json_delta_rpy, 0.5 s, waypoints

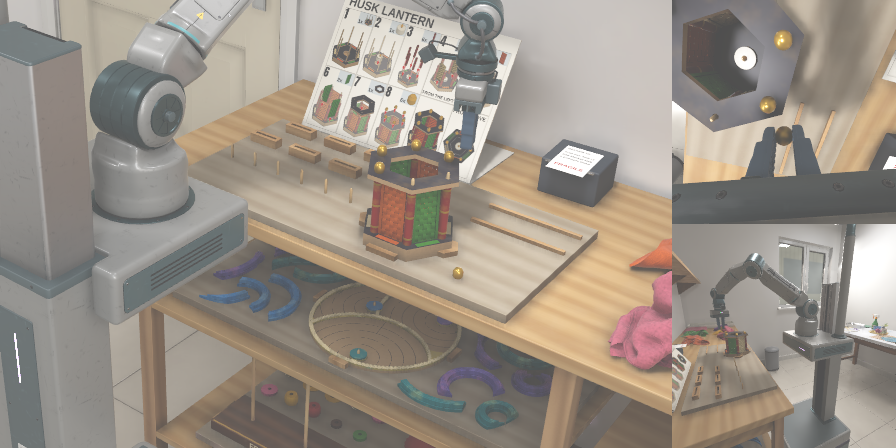R 553 -304 199, 0 0 -100, 94 34 0, 17. Base. Camera -1044 -1118 1027, 72 49 -50, 58 -81 5

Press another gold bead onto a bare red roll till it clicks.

{"arm": {"position": {"x": -80.3, "y": -12.6, "z": 5.1}, "rotation": {"roll": 0.0, "pitch": 0.3, "yaw": 0.0}, "grip": 0.00}, "base": {"forward": 0.2, "left": 0.0, "turn_left": 0.0}}
